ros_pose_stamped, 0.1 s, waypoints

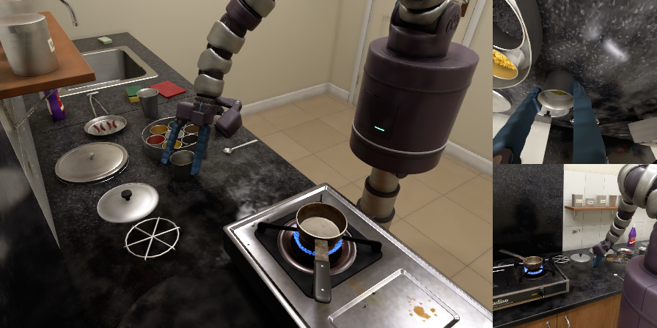R 656 -185 880, 38 22 -90, -67 74 -10, 73. Camera 955 582 1485, -43 -69 -59, -85 53 0
pose: {position: {x: 0.6565, y: -0.1848, z: 0.8796}, orientation: {x: -0.360, y: 0.905, z: 0.031, w: 0.224}}
gripper: {position: 0.0731}

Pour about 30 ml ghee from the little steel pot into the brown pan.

pose: {position: {x: 0.6558, y: -0.1842, z: 0.8808}, orientation: {x: -0.356, y: 0.907, z: 0.028, w: 0.222}}
gripper: {position: 0.0638}
